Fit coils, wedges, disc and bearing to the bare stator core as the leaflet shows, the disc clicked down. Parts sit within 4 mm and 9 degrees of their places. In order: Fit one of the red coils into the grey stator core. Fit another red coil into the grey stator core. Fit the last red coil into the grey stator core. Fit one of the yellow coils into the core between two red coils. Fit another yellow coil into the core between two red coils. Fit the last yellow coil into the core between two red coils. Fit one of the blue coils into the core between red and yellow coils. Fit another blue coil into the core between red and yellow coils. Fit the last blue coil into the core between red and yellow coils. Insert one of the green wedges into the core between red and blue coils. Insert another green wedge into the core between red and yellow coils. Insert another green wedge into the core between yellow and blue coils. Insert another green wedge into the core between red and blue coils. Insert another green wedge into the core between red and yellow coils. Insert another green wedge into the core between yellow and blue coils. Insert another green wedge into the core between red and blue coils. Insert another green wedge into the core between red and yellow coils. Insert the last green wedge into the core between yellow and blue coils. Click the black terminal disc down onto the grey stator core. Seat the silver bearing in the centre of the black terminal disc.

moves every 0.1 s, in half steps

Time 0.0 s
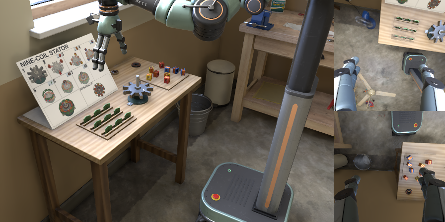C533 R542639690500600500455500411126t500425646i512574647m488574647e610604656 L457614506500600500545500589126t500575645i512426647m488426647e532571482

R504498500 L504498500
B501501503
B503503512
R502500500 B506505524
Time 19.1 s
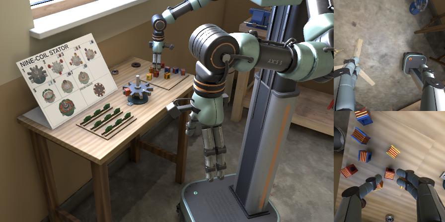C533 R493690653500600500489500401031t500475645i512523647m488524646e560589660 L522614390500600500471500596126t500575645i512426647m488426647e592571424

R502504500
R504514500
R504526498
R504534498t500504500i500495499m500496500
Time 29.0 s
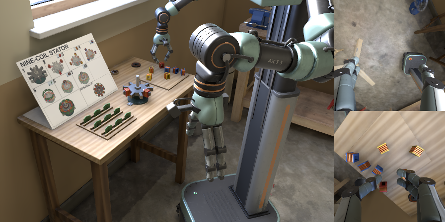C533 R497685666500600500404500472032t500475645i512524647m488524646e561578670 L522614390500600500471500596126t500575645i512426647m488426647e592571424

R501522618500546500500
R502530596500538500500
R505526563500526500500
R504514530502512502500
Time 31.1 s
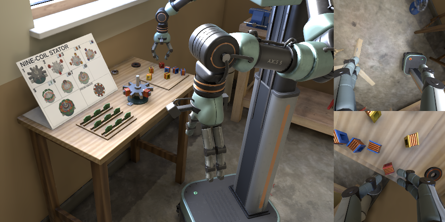C533 R498691683500600500400500497032t500475645i512524647m488524646e556580669 L522614390500600500471500596126t500575645i512426647m488426647e592571424

R502526500500502500500
R500532500t500504500i500496500m500496500
R502526498t500510500i500495500m500490500
R502514498t500505500i500495500m500494500
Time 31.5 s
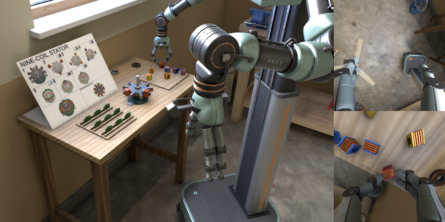C533 R497697683500600500400500498026t500478645i512522647m488521646e553585664 L522614390500600500471500596126t500575645i512426647m488426647e592571424

R502504500t500505500i500495500m500495500
Rt500501500i500499500m500499500
Rt500505498i500497499m500497499
R500498500t500508497i500494498m500495498
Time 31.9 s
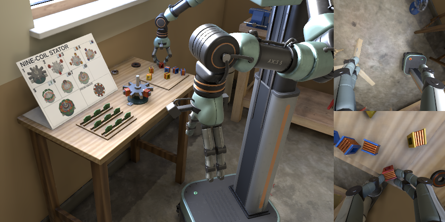C533 R498697683500600500400500498020t500481645i512520647m488517646e553586663 L522614390500600500471500596126t500575645i512426647m488426647e592571424

R499490492500502500500t500509497i500493498m500495498
R492476477500504500500i500491497m500495498
R480456446500510502500m500497499
R469444415500516502500i500490497
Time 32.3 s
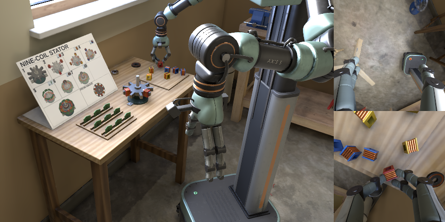C533 R496694680500600500400500500015t500484645i512521647m488511644e555583666 L522614390500600500471500596126t500575645i512426647m488426647e592571424

R459456390498520502500i500489497
R454476378498522502500
R452492376498522502500
R450496374498522504500
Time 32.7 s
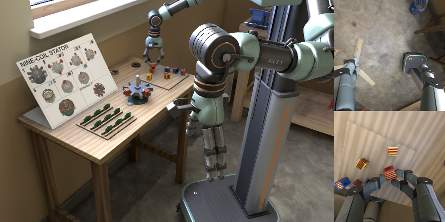C533 R486687654498600499401498516015t500484645i512520647m488510644e555589660 L522614390500600500471500596126t500575645i512426647m488426647e592571424

R452500376498522504500
R453502380498522504500
R460508397498518502500
R469514413498514502500
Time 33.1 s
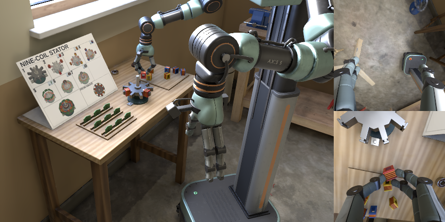C533 R476688629496600498405497531015t500484645i512520647m488510644e551601643 L522614390500600500471500596126t500575645i512426647m488426647e592571424

R482512448500508502500
R492506471500504502500
R499502488
R503500492
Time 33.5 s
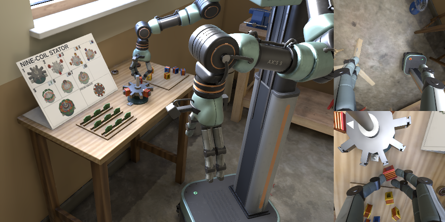C533 R473690621495600498406496535015t500484645i512520647m488510644e549604635 L522614390500600500471500596126t500575645i512426647m488426647e592571424

R502500496
hold
hold
hold
